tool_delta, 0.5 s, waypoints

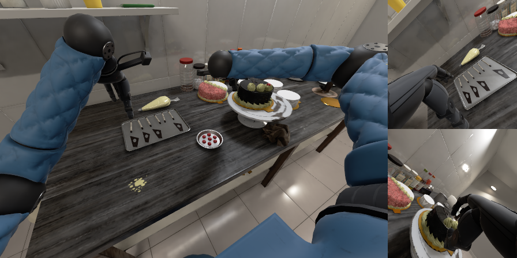R 187 238 548, 41 85 33, 46 -51 73, 18, tips 17 23 108, 26 70 109, 6 44 74, -13 40 67. L -214 241 385, 0 100 -1, 46 -1 -89, 96, tips 17 13 122, 29 -106 123, 6 -107 125, -18 -107 121. Camera 483, 0 67 74, 100 0 0

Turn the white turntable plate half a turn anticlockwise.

R499499501500499503500t502500500i500501501m500500500r500500500 L500500500
